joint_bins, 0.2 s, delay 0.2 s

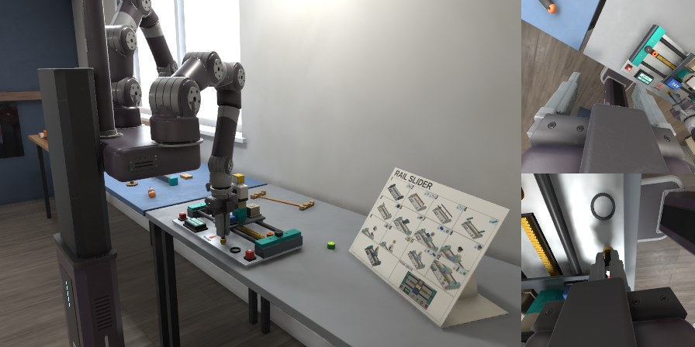R joints -30 64 23 117 0 -23 116, 259 -71 57, 0 0 -100, -100 -8 0, 10. L joints 34 3 25 119 0 34 -14, 303 353 351, 0 0 -100, 34 -94 0, 85. Torso joints 873. Base. Camera -410 -1140 567, 59 77 -24, 79 -61 -1

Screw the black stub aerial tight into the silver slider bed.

127 128 128 128 128 128 133 69 129 128 128 128 128 128 127 231 128 128 128 128
